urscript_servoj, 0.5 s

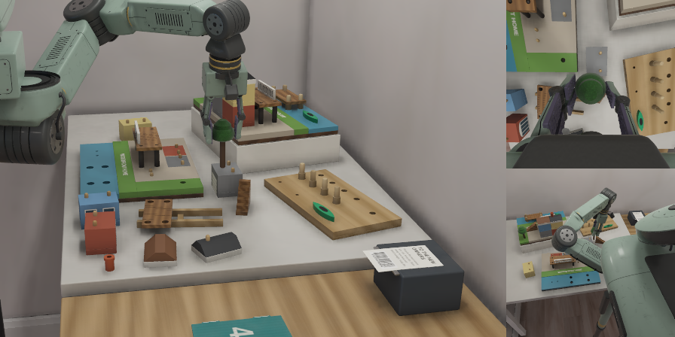R joints -72 114 72 118 68 102 41, 610 91 155, 1 21 -98, 100 0 1, 50. Torso joints 579. Base. Camera 336 -1395 645, 21 91 -36, 98 -22 2
servoj([-1.2595, 1.9928, 1.2496, 2.0599, 1.1924, 1.7864, 0.7077])
rq_move(150)
set_torso([0.579])
set_base([0.000, 0.000, 0.0000])

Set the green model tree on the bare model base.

servoj([-1.5402, 1.9394, 1.1624, 2.2710, 1.1739, 1.7741, 0.7696])
rq_move(162)
set_base([0.000, 0.000, -0.0001])
